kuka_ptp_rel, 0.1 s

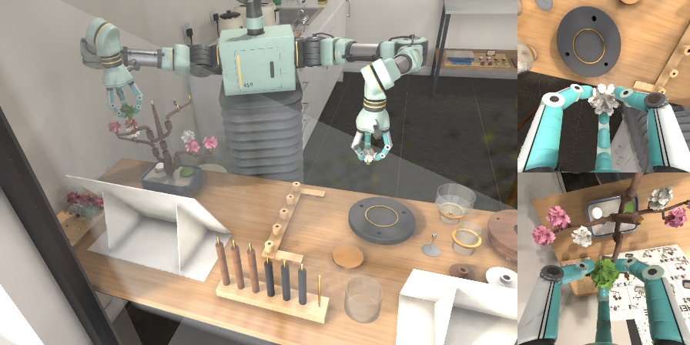R joints 139 76 -109 111 -126 145 130, 345 -429 1085, -1 2 -100, 87 49 0, 33, tips 0 -24 146, 22 12 146, -22 13 146. L joints 101 52 -95 95 -120 114 -61, 513 316 957, 0 -1 -100, 40 -91 1, 34, tips 0 25 146, 23 -12 146, -21 -12 146. Torso joints 304. Base. Camera 1466 24 1577, -82 -4 -57, 1 100 -8

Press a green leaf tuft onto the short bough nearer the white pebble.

R: GRIP(18.8)
L: GRIP(19.0)
